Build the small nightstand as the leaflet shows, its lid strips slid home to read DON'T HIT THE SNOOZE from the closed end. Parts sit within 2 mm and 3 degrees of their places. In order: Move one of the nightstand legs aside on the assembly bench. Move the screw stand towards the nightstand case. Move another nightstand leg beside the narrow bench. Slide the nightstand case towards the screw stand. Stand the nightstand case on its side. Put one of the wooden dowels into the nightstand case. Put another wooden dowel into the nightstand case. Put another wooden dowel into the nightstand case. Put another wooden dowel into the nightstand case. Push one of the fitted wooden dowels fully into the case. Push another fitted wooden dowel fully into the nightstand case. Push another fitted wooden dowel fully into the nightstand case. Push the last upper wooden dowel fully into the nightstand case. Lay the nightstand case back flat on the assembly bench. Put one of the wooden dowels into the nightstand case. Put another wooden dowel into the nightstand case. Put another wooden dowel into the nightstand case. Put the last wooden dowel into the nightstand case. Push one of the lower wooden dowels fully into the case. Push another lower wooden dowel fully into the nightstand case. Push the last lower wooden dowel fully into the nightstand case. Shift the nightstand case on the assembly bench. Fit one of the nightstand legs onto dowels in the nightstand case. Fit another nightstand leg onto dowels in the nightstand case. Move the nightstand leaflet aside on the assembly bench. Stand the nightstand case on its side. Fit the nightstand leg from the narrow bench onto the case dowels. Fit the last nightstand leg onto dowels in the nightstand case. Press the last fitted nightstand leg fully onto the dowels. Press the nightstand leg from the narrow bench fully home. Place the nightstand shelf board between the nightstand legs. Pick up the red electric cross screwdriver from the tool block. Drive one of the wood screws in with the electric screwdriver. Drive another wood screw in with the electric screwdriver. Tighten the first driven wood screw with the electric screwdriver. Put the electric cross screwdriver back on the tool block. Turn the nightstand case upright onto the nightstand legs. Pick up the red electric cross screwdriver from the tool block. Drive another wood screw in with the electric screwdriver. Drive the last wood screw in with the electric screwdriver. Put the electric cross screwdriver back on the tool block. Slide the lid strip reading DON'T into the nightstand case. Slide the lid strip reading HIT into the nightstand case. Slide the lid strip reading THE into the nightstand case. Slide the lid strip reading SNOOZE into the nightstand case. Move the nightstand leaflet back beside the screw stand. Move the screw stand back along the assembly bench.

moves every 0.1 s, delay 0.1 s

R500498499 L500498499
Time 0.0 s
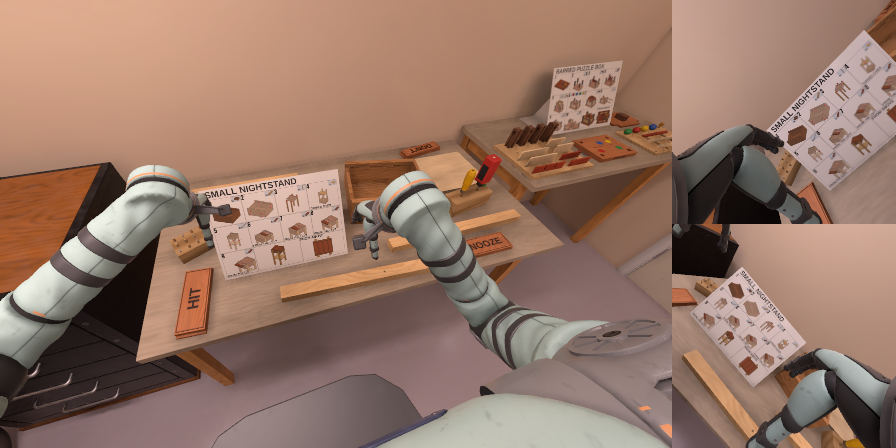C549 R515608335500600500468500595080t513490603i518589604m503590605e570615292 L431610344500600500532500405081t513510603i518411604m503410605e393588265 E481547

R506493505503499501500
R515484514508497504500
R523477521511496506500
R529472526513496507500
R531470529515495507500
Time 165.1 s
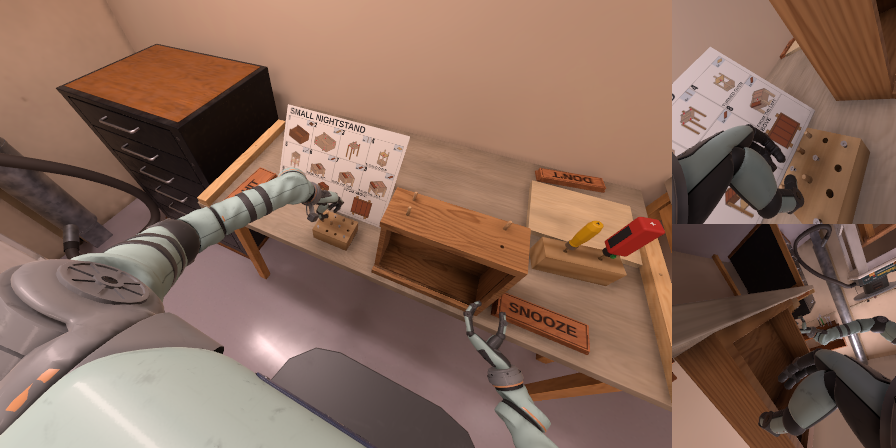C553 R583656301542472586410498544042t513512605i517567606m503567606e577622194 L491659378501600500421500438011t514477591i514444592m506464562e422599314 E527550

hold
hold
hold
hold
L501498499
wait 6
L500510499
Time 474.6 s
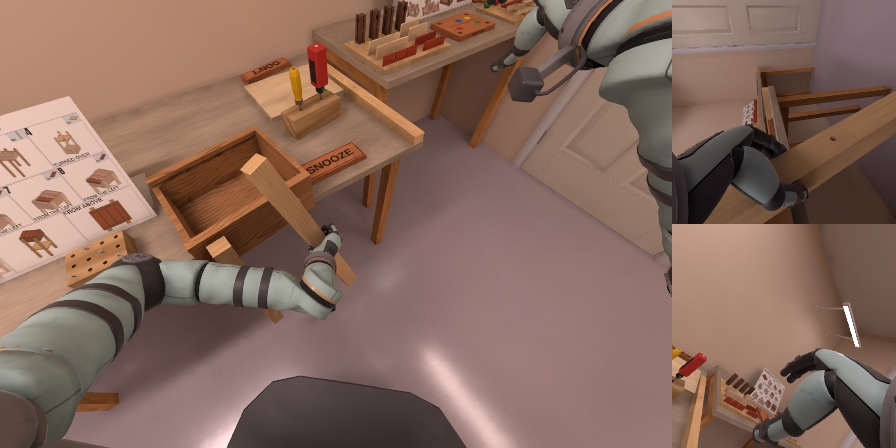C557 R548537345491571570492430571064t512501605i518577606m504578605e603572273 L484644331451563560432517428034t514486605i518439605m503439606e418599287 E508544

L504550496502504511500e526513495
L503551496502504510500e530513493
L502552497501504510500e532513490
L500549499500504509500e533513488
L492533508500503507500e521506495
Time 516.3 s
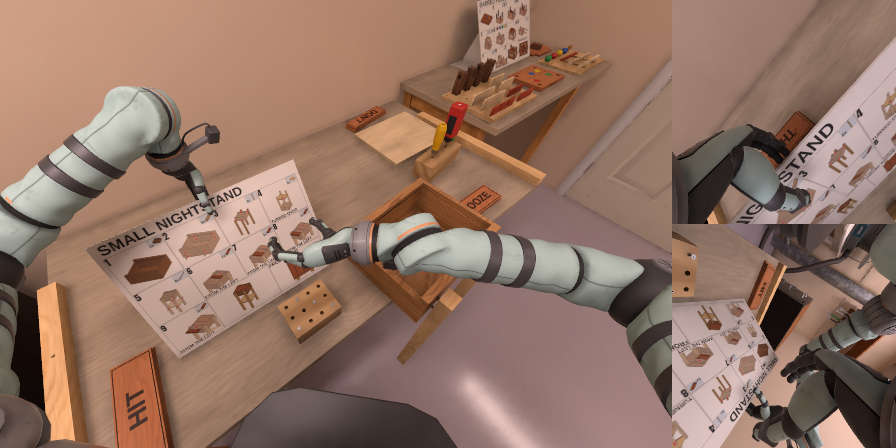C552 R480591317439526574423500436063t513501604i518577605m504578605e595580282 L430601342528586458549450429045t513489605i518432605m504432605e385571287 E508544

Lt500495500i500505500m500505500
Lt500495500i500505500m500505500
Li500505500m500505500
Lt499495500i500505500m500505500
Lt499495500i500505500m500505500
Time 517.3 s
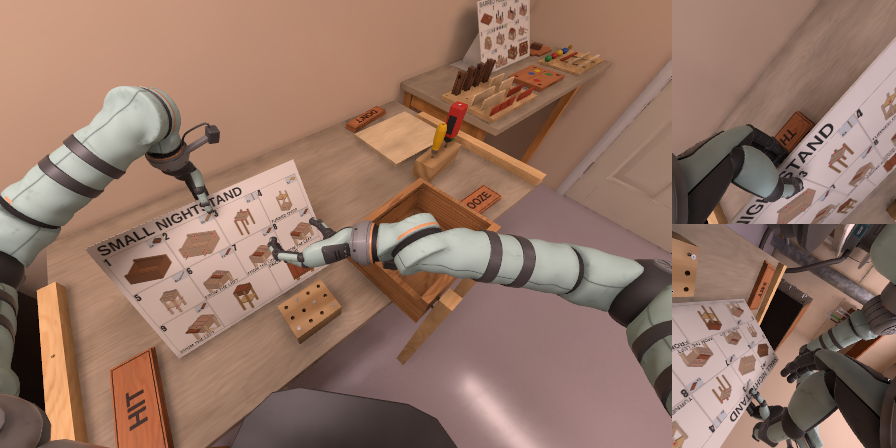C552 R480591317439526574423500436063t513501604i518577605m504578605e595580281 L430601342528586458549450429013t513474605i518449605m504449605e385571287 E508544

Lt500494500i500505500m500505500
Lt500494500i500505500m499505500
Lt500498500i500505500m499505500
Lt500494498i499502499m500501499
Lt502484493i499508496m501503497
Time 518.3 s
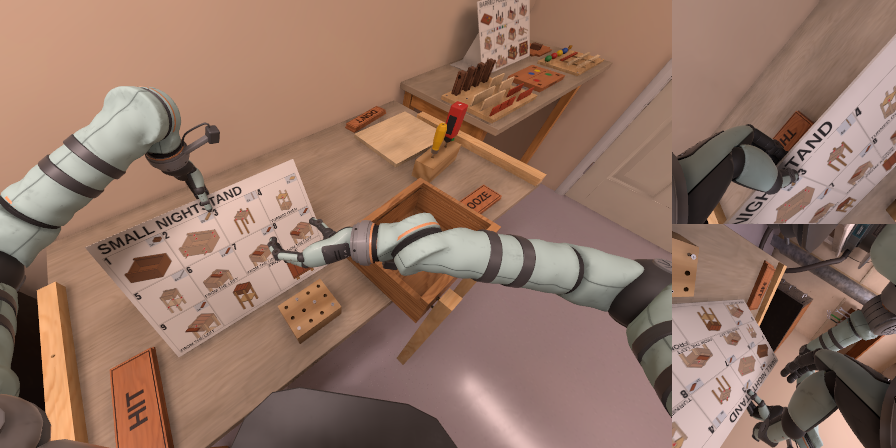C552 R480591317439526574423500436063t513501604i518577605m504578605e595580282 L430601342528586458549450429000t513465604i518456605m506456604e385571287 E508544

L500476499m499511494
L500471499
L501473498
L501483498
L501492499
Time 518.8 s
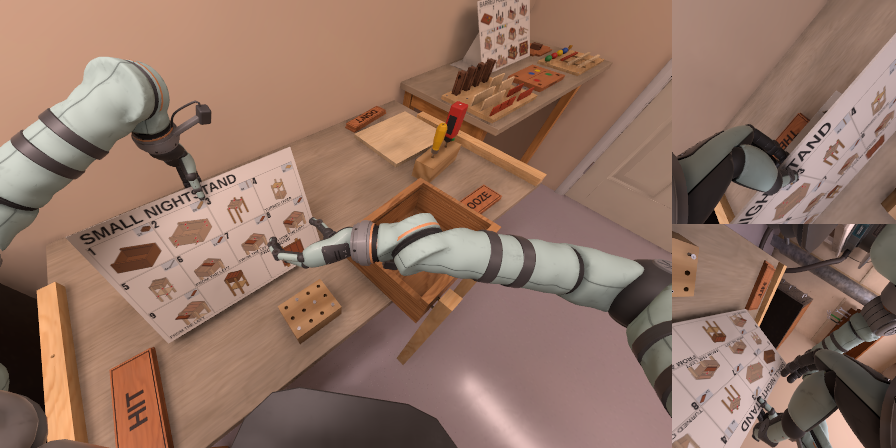C552 R480591317439526574423500436063t513501604i518577605m504578605e595580281 L430591342528587458549450429000t513466604i518456605m502456604e383562288 E508544

Lt504469482m502509495e503504502
hold
hold
hold
hold
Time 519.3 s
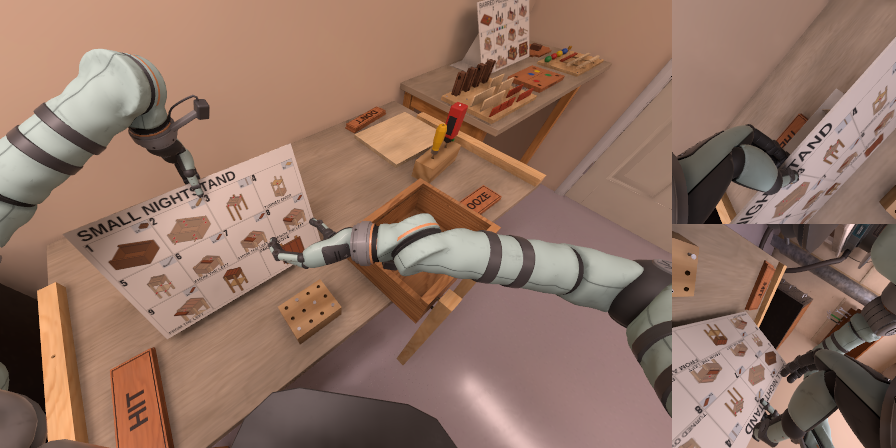C552 R480591317439526574423500436063t513501604i518577605m504578605e595580281 L430590342528586458549450429000t513466604i518456605m504456604e384562288 E508544

hold
L500487499
L500475499
L501468499
L501466499e500470503
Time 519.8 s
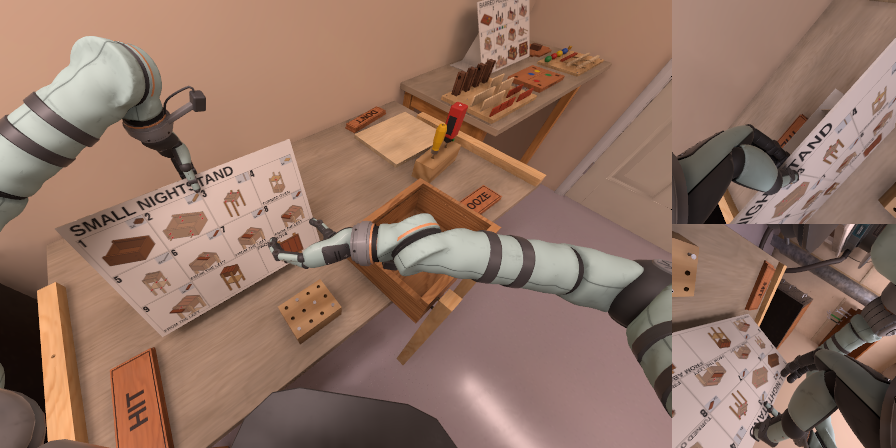C552 R480591317439526574423500436063t513501604i518577605m504578605e595580281 L430585342528586458549450429000t513466604i518456605m504456604e384558289 E508544

L501469498e500471501
L501476498e501478501
L501486499e502489502
Le501496501
hold
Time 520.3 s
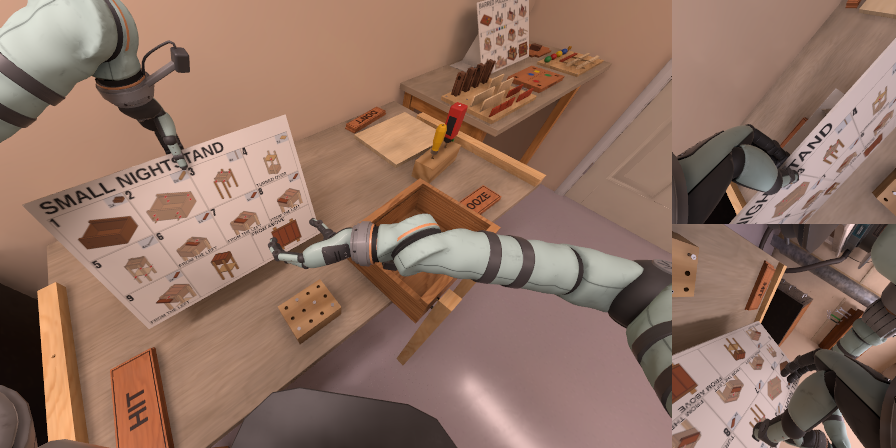C552 R480591317439526574423500436063t513501604i518577605m504578605e595580282 L430572342528586458549450429000t513466604i518456605m504456604e383545289 E508544

hold
hold
B503497497
B506493494
B506492495
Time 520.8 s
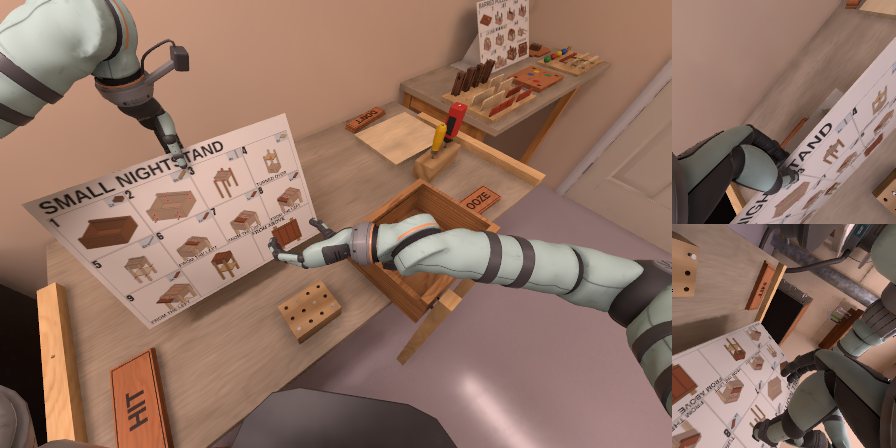C552 R480591317439526574423500436063t513501604i518577605m504578605e595580282 L430573342528586458549450428000t513466604i518456605m504456604e384545290 E508544

hold
hold
hold
hold
hold
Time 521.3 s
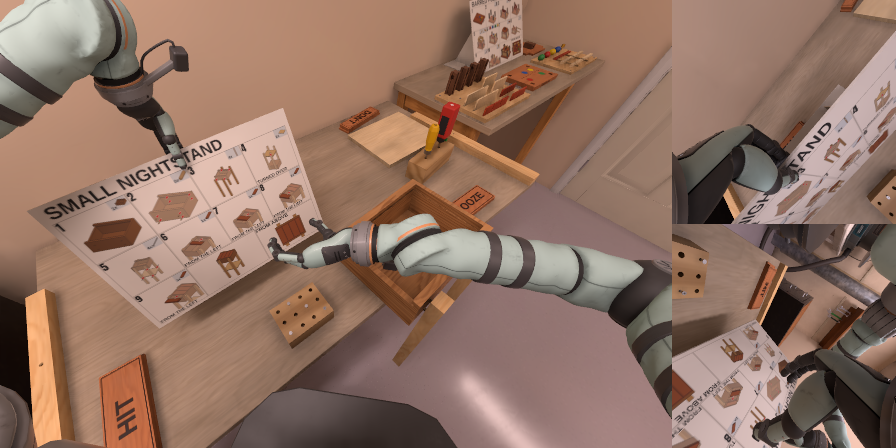C552 R480591316439526574423500436063t513501604i518577605m504578605e594580281 L430572342527587458549450429000t513466604i518456605m504456604e382545289 E508544

hold
hold
hold
hold
hold
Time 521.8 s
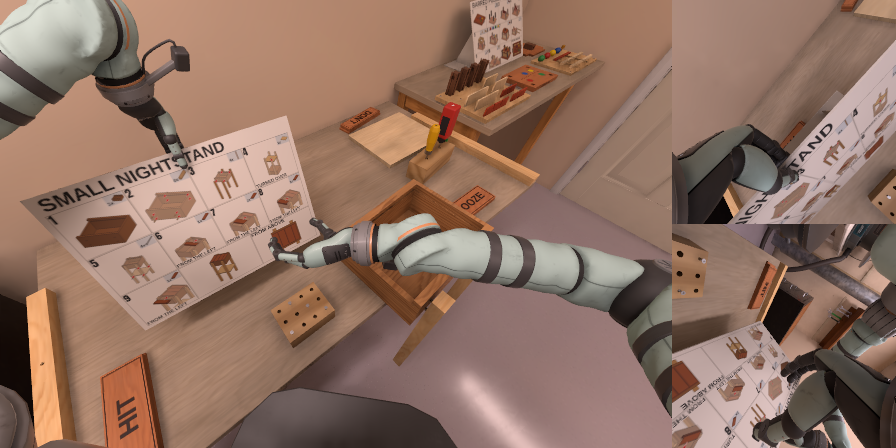C552 R480591317439526574423500436063t513501604i518577605m504578605e595580281 L430573342527586458549450429000t513466604i518456605m504456604e383545289 E508544

L493500509499506500500
L485502522498512500500
L480503528498515500500
L477504528499517501500e514510514
L475504525499518501500
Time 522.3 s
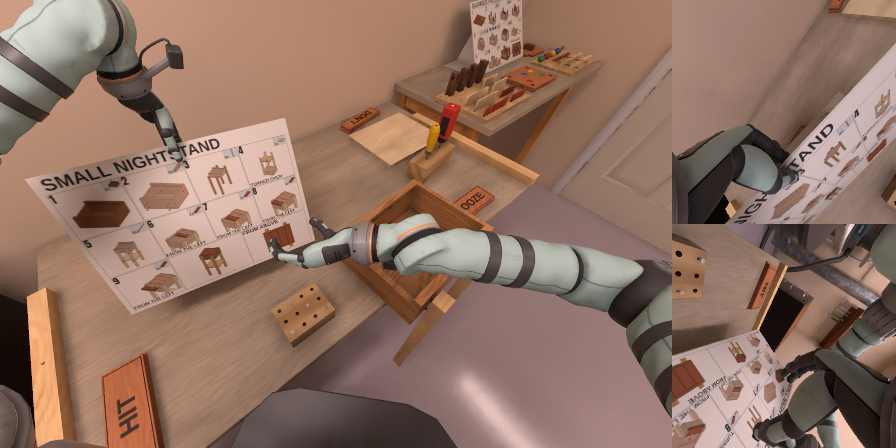C552 R480591317439526574423500436063t513501604i518577605m504578605e595580281 L424574350521585452538448424000t513466604i518456605m504456604e387549293 E508544

L474503520499518501500
L474504517498519501500e514506511
L474505514498519501500
L474504511499519501500
L473504507499518501500
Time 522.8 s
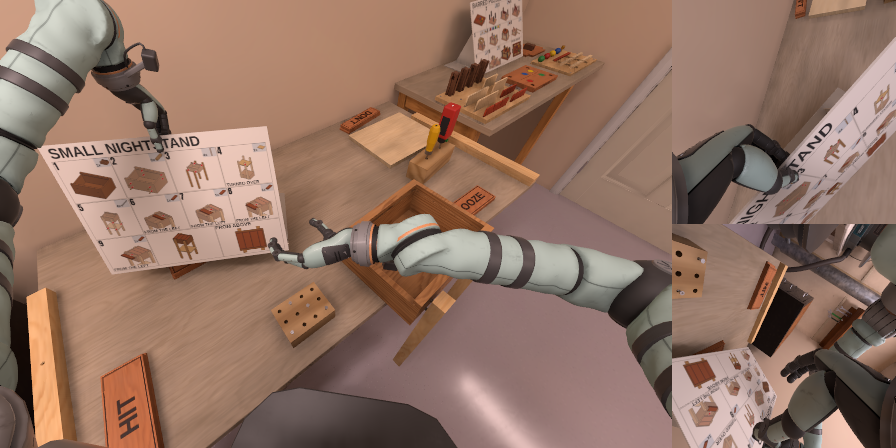C552 R480591317439526574423500436063t513501604i518577605m504578605e595580281 L408578363501583445507445417000t513466604i518456605m504456604e394553300 E508544

L472504503498518501500
L472504499498519501500
L471504496498519501500
L471504493498518501500
L471503489498518501500
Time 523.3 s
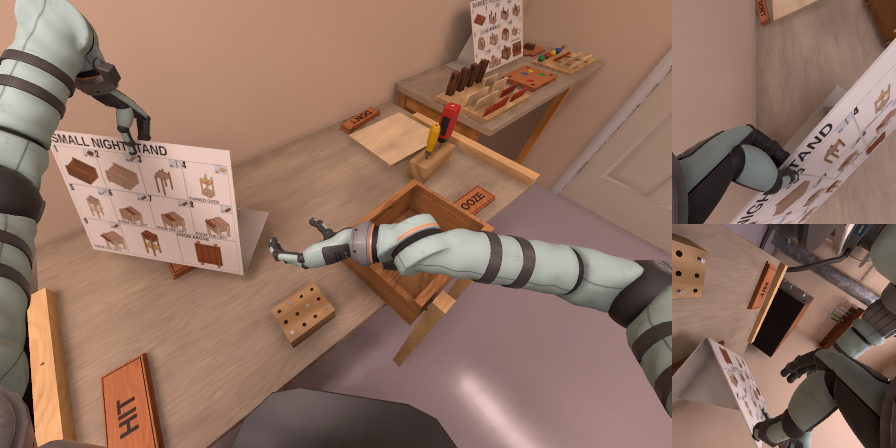C552 R480591317439526574423500436063t513501604i518577605m504578605e595580281 L391582364481581445479442421000t513466604i518456605m504456604e396554301 E508544

L470503485498519501500
L470504481498519501500
L469504478498518501500
L469504475497518501500
L469504472497518501500
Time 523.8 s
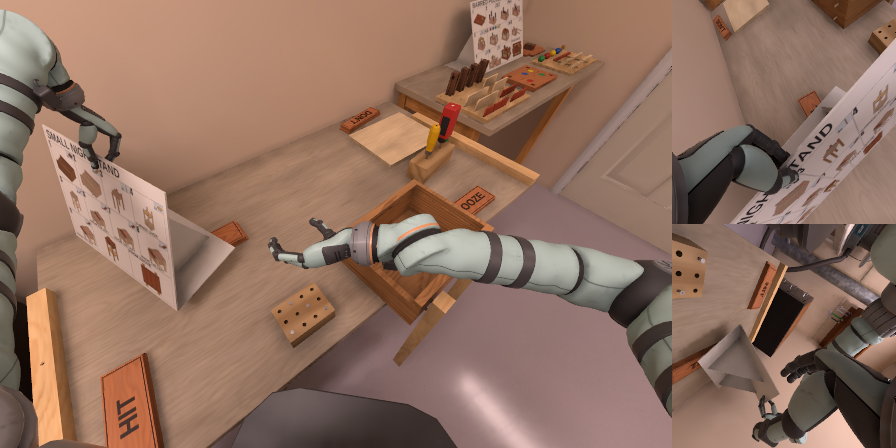C552 R480591317439526574423500436063t513501604i518577605m504578605e595580281 L375585357464580451456440433000t513466604i518456605m504456604e390556295 E508544

L468503468498518501500
L468505466498517501500
L475513470498514501500
L483521477498510500500
L491523487
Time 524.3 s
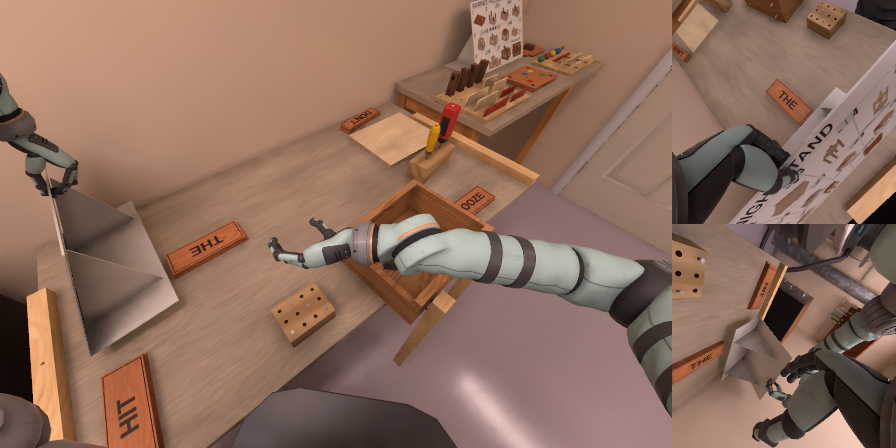C552 R480591317439526574423500436063t513501604i518577605m504578605e595580282 L357590342449578463439437453000t513466604i518456605m504456604e378561281 E508544

L499521496499501501500
L502514499
L502508499
Lm500509496
L500500498
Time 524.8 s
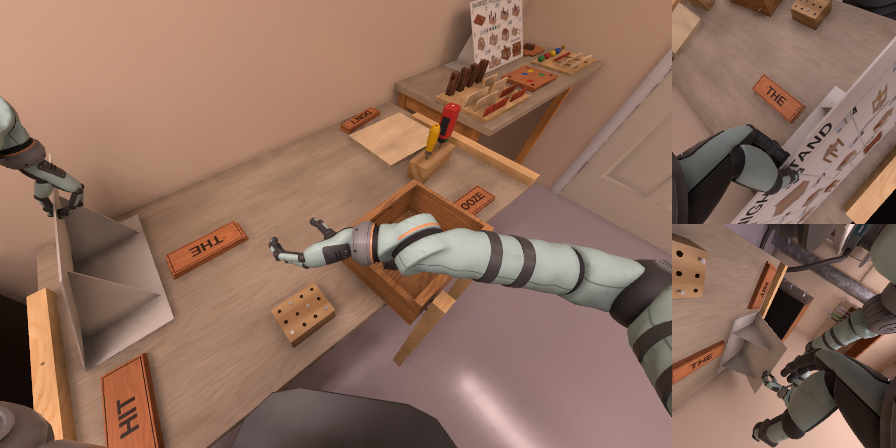C552 R480591317439526574423500436063t513501604i518577605m504578605e595580281 L354601339447577464437436456000t513466604i518456605m504456604e377567277 E508544

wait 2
Lt503476488i498515492m501506497
Lt501491497i499505498m501502499
Lt500501500i500499500m500499500
L501498498t500501500i500499500
Lt500501500i500498500m500498500
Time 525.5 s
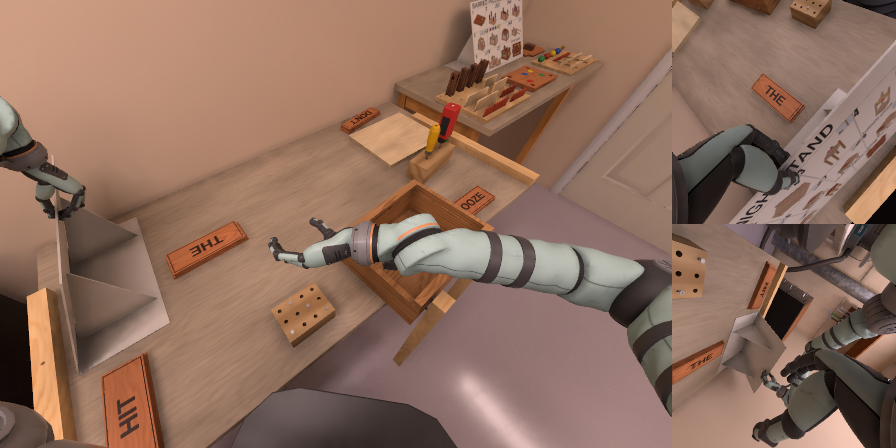C552 R480591317439526574423500436063t513501604i518577605m504578605e595580281 L354601339447577464437436456001t512468605i518455605m502455605e377567278 E508544

Lt500501500i500498500m500497500
Lt500505499i500494500m500493500
Lt500511499i500488500m500489500
Lt500515500i500484501m500485501
Lt500517501i500483501m501484501
hold
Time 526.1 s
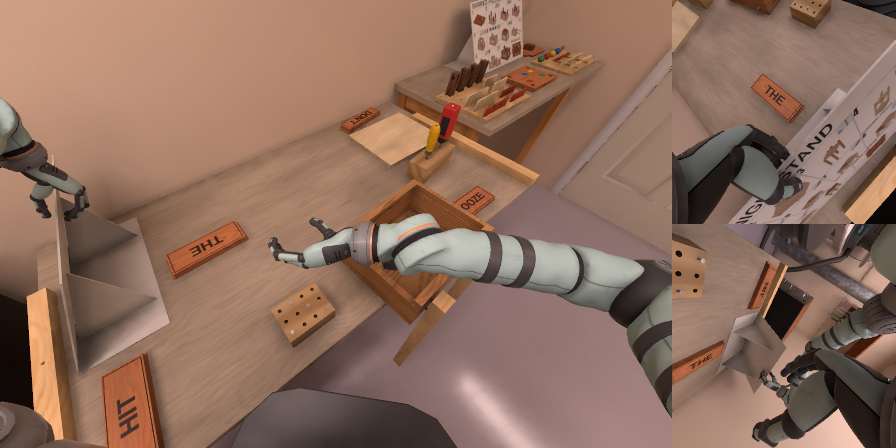C552 R480591317439526574423500436063t513501604i518577605m504578605e595580282 L354601339447577464437436456023t512478604i518443605m502443605e377567278 E508544

Lm501494500
hold
hold
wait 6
L502497499
L505493501
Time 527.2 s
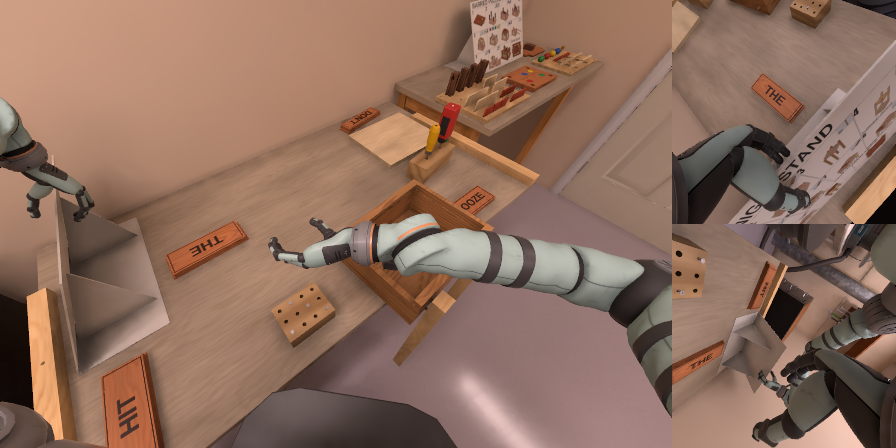C552 R480591317439526574423500436063t513501604i518577605m504578605e595580282 L354601339447577464437436456046t512490605i518432606m503432606e377567278 E508544

L509487504
L514479508
L521474510501501500500
L533479509505504499500
L544489505508507497500
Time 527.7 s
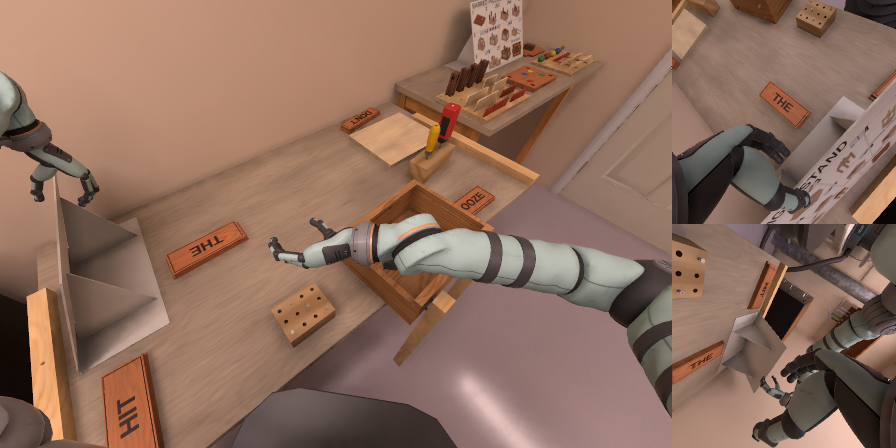C552 R480591317439526574423500436063t513501604i518577605m504578605e595580281 L362593343447577466436437456046t512490605i518432606m503432606e378563281 E508544

L550497500510510496500
L552502495510512496500
L552505492510512495500e498520489
L551508490509513494500e501524491
L550510487508513493500e503525492
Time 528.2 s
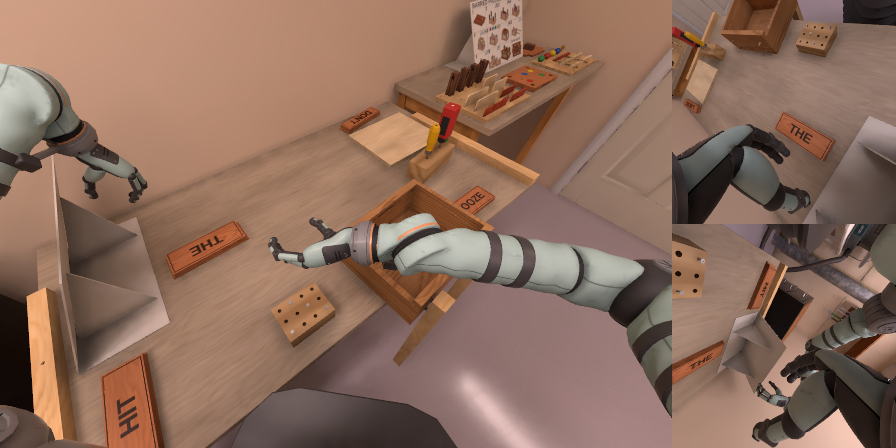C552 R480591317439526574423500436063t513501604i518577605m504578605e595580282 L389593343447585492424449460046t512490605i518432606m503432606e376568275 E508544

L550511485507513492500e505526492
L548513483505513492500e508527493
L548515483504513491500e511529495
L547516484504513489500e514531496
R501499499 L547517486503514488500e517532498
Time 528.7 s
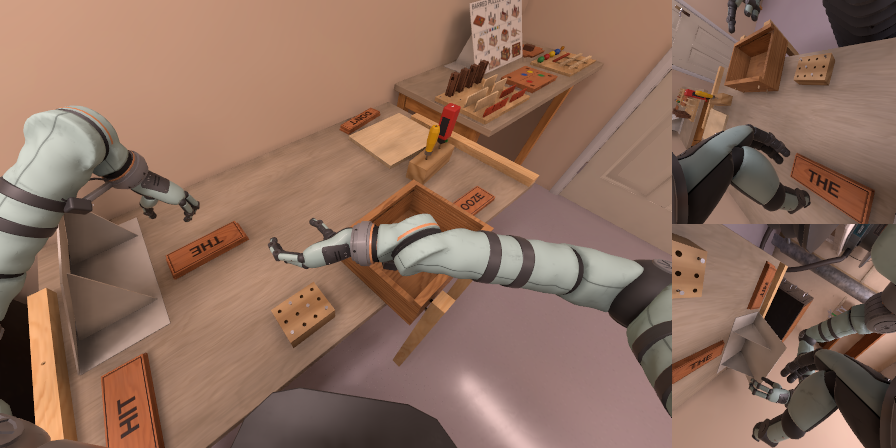C552 R480592317439526574423500436063t513501604i518577605m504578605e595580282 L416602336461591513410464476046t512490605i518432606m503432606e378582271 E508544

L546516489501513488500e520530500
L545516492500512487500e524529503
L543515498499512486500e527528505
L541514503498510485500e528525508
L534510505498508487500e526518509
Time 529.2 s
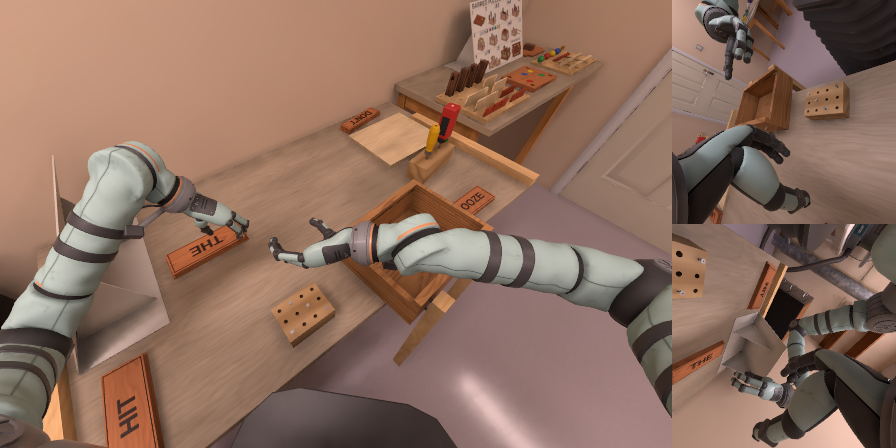C552 R480591317439526574423500436063t513501604i518577605m504578605e595580282 L441611333488597520401488499046t512490605i518432606m503432606e390598271 E508544

L525507506498506491500e521513508
L514503504499503495500e513506505
Le505503502
hold
hold
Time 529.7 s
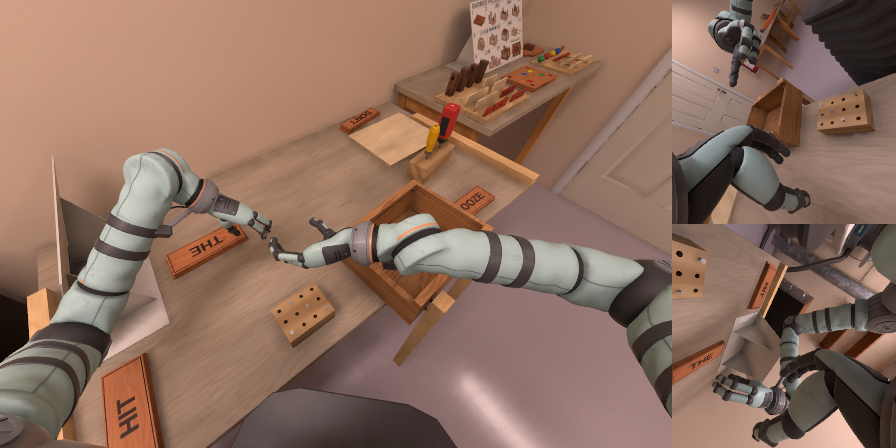C552 R480591317439526574423500436063t513501604i518577605m504578605e595580282 L450614335501598517400500506046t512490605i518432606m503432606e398604274 E508544

hold
B500496503
B500489509
B501480516
B502472522
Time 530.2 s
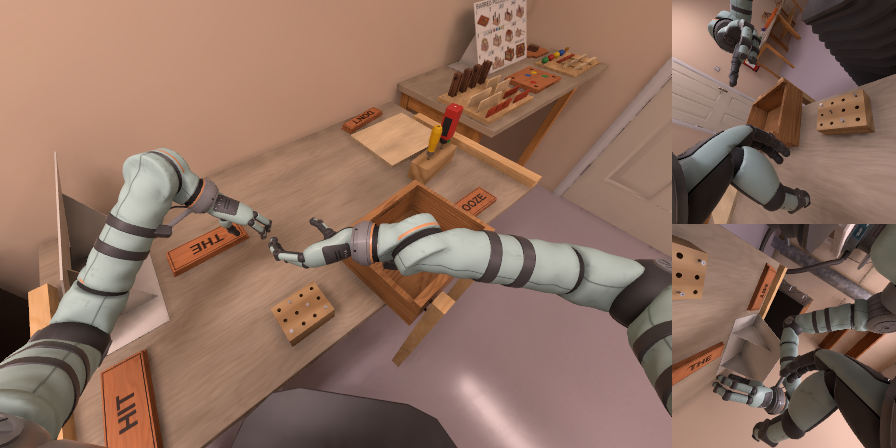C552 R481591317439527574423500436063t513501604i518577605m504578605e596580281 L451615335501598517400500506046t512490605i518432606m503432606e399604275 E508544

B502465528
B502459533
B503452539
B504447543
B504442547
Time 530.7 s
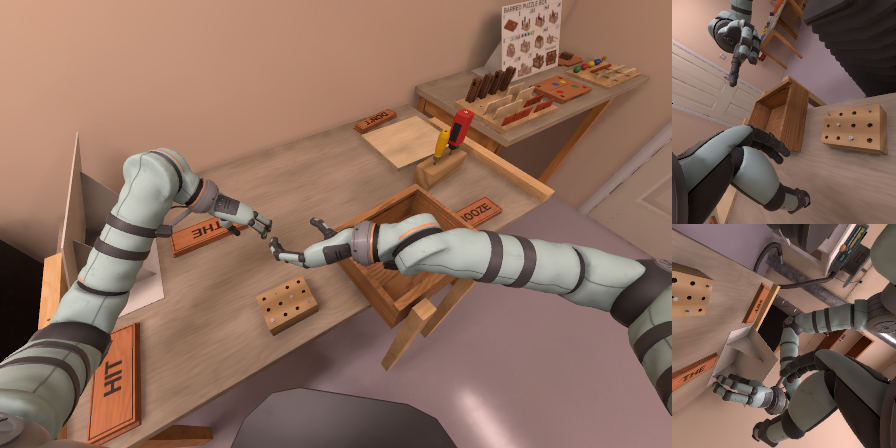C552 R480591317439526574423500436063t513501604i518577605m504578605e594580280 L451614335501598518400500506046t512490605i518432606m503432606e397604276 E508544

B504438550
B505434553
B505432555
B505430557
B506430557
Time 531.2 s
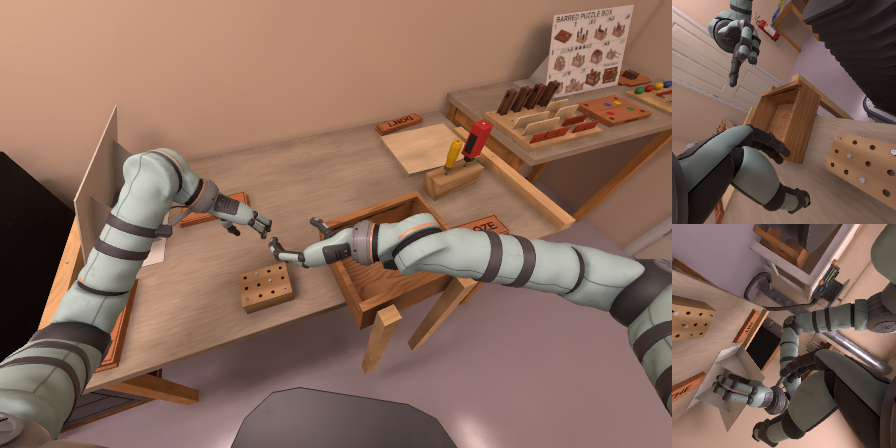C552 R480591317439526574423500436063t513501604i518577605m504578605e593579280 L450614335501598518400500506046t512490605i518432606m503432606e396604277 E508544

B506431556
B505432555
B505434553
B505438550
B504442547
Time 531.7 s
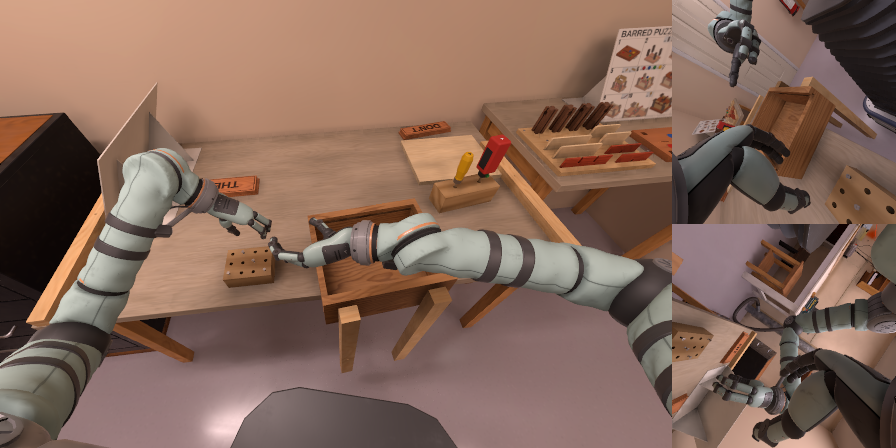C552 R480591317439526574423500436063t513501604i518577605m504578605e594580282 L450614335501598518400500506046t512490605i518432606m503432606e398604275 E508544

B503447543
B503452539
B503458534
B502465528
B501473522
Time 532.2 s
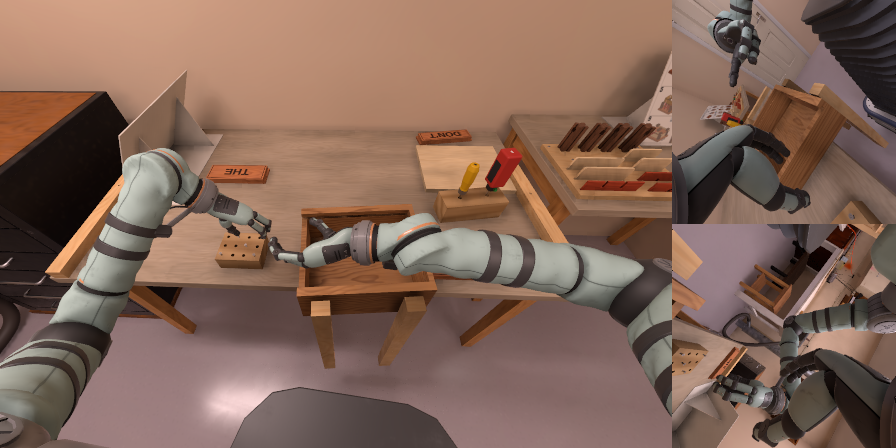C552 R480591317439526574423500436063t513501604i518577605m504578605e593580281 L450614335501598518400500506046t512490605i518432606m503432606e396604276 E508544

B501481515
B501489509
hold
hold
hold
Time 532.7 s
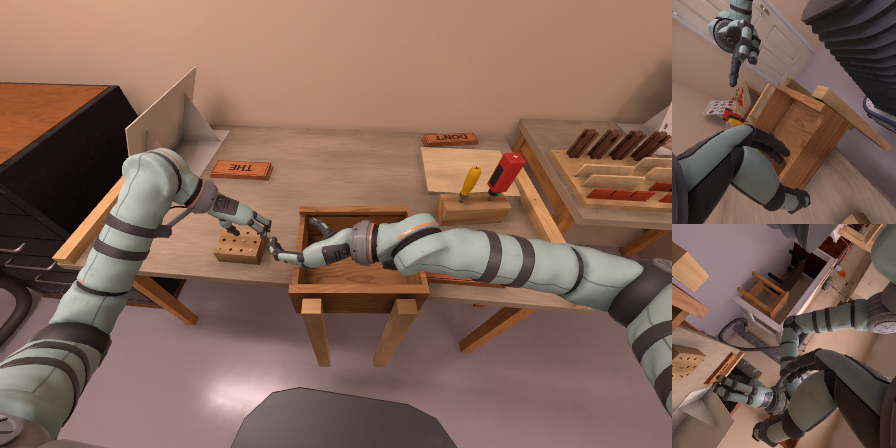C552 R480591317439526574423500436063t513501604i518577605m504578605e594580282 L450614335501598517400500506046t512490605i518432606m503432606e398604274 E508544

hold
hold
R512503501495503499500t500503500i500499500m500499500 L505500499t500499500i500501500m500501500
R521509504490506497500t500507500i500494500m500493500 L507503499t501496499i499502499
R527512506487508495500i500490500m500489500 L509504499t501489498i499507499m500504499
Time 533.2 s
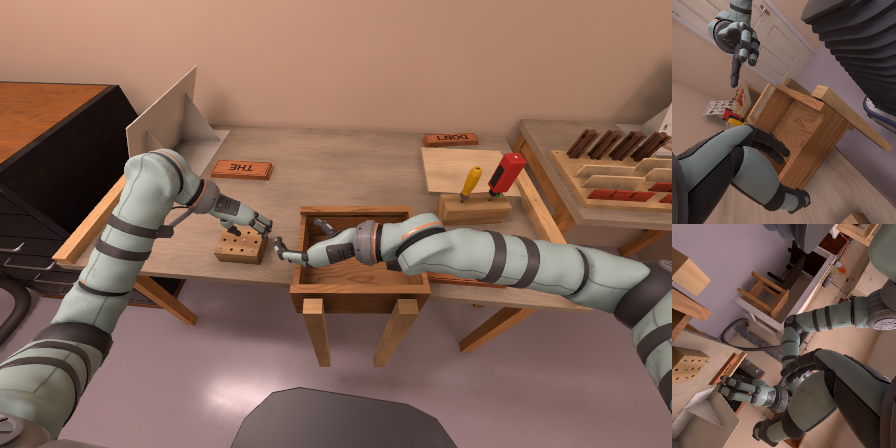C552 R483593318441531575421498439061t513503604i518576605m504577605e596580281 L451615335501598518400500506045t512490605i518432606m503432606e399604274 E508544

R530513507486509495500t499506500i500496500m500495500 L510505499t500497500i500502500m500502500
R531514507485509495500t499505500i500496500m500495500 L512506499500499500500t500502500i500499500m500501500
R531514507485509495500t500506500i500497500m500498500 L513507500m500499500
R531514508485509494500t501518498i500488499m500494499 L513508500
R531514508484509494500t500502500i500498500m500499500 L514508499
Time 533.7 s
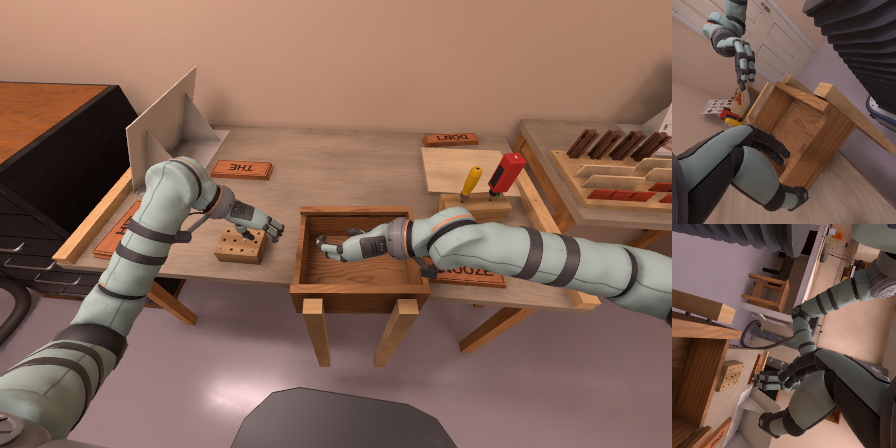C552 R500602322457556571411491454042t513513604i518567605m504567605e605574276 L457619335500599517400500505040t513487604i518434605m503434605e402607274 E508544

R531514508484509495500t500496500i500502500 L514508499
R531514508485509495500 L514508499501499500500e515509499
R531515508485509494500i500502500 L514508500e516509499
R531515508485509494500 L514508500e514507500
R531514509485509495500 L513508499e512506500
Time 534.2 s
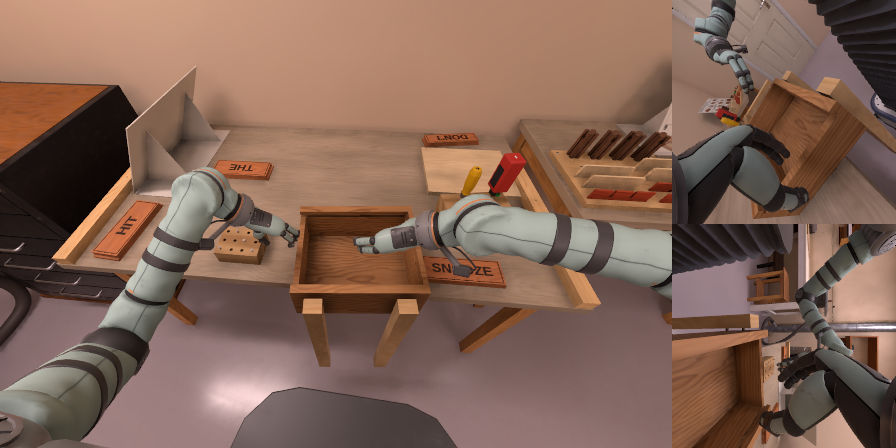C552 R518612326475579557404489473041t513512604i518566605m504567605e611565273 L464625336500598518400500504041t513488604i518434605m503434605e409611274 E508544

R531515509485509494500 L512508499500499500500e512506500
R530515508485509494500 L511507499
R530515508484509495500 L511506499
R531515509484509495500 L509505499
R530514509486508494500 L508504499
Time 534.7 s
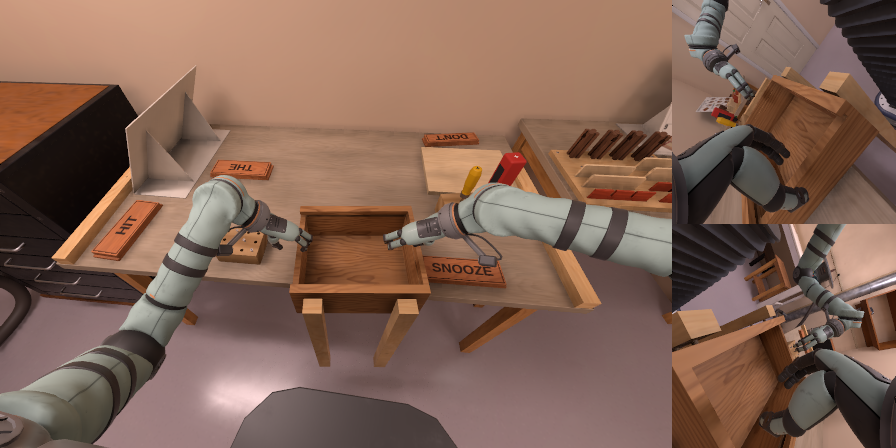C552 R535621330491594533400493493042t513512604i518566605m504567605e613561272 L471629335500598518400499503041t513488604i518434605m503434605e415614273 E508544

R525512508488507495500 L507503500
R518509505491506496500 L505502500
R510504502495504498500
hold
R500499499500500499500
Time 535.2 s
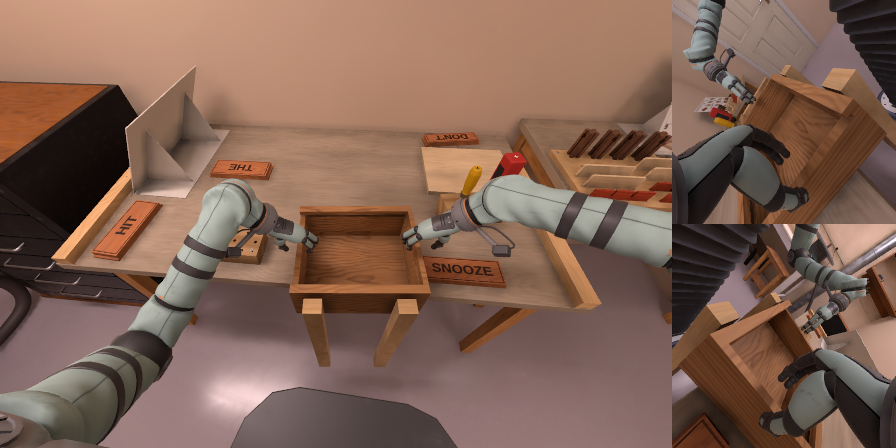C552 R546627333500599517400499504042t513512604i518566605m504567605e612561273 L473631335500598518400500503041t513488604i518434605m503434605e417615273 E508544

L500499499
hold
R499498501
R499497503501499499500 L500499500
R499497503501498499500
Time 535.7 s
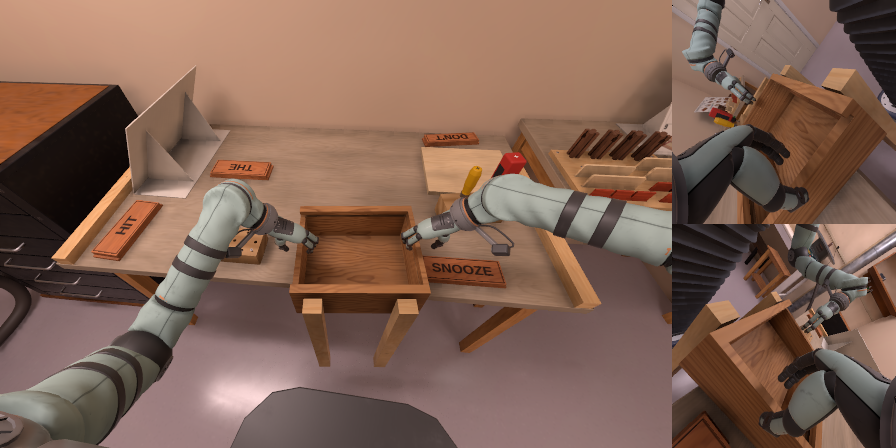C552 R546627334501599517400500503042t513512604i518566605m504567605e612561274 L474631336500598518400500503041t513488604i518434605m503434605e417615273 E508544

R499498502 L499498500
R499498500500499500500
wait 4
R499499499
hold
R499499500
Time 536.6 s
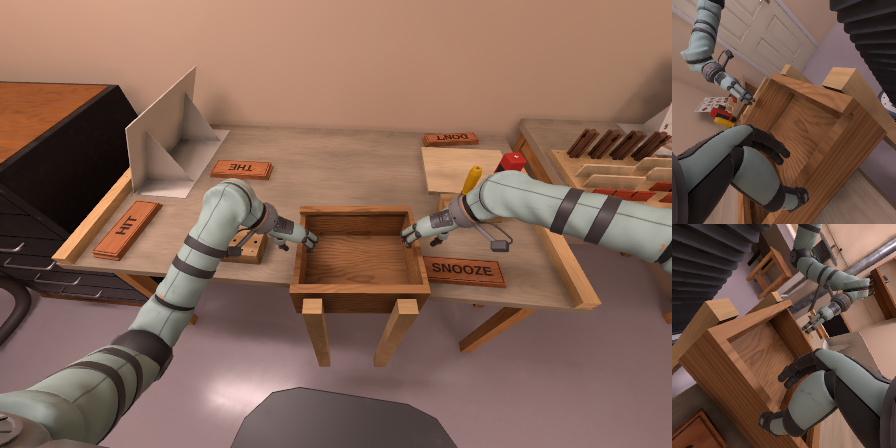C552 R545626335501598518400501501042t513512604i518566605m504567605e611561274 L473631336500598518400500503041t513488604i518434605m503434605e417615273 E508544

hold
hold
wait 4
R500510500 L500511501
R500522503 L500523503
R499528504 L500528504e513508492
